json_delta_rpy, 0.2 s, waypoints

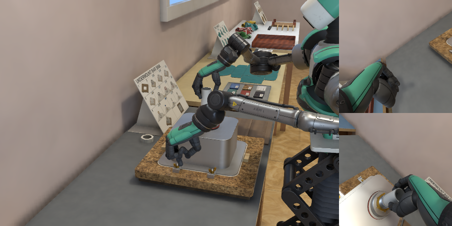R 444 -24 1058, 1 2 -100, 99 16 1, 30, tips 16 25 124, 22 70 125, 3 71 125, -12 65 122, -28 67 109. L 421 415 1003, 1 0 -100, -100 -9 -1, 0, tips 22 -44 81, 17 -48 125, 6 -43 75, -10 -40 66, -22 -38 60. Base. Camera 168 1330 1513, 28 -89 -36, -95 -30 0

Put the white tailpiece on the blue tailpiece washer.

{"right": {"position": {"x": -0.8, "y": -1.9, "z": -0.3}, "grip": 0.16, "thumb": {"thumb_x": 3.0, "thumb_y": 31.1, "thumb_z": -11.0}, "index": {"index_x": -1.8, "index_y": -20.0, "index_z": -6.0}, "middle": {"middle_x": 0.7, "middle_y": -10.8, "middle_z": -3.8}, "ring": {"ring_x": 0.0, "ring_y": -0.1, "ring_z": 0.0}, "little": {"little_x": 0.1, "little_y": -0.1, "little_z": 0.0}}, "left": {"position": {"x": 0.0, "y": -0.1, "z": 0.0}, "thumb": {"thumb_x": 0.0, "thumb_y": -0.1, "thumb_z": 0.1}, "index": {"index_x": -0.1, "index_y": -0.2, "index_z": 0.1}, "middle": {"middle_x": 0.0, "middle_y": 0.0, "middle_z": -0.1}, "ring": {"ring_x": -0.5, "ring_y": 0.3, "ring_z": 0.0}, "little": {"little_x": -0.5, "little_y": 0.0, "little_z": 0.8}}, "base": {"forward": 0.2, "left": 0.0, "turn_left": 0.0}}
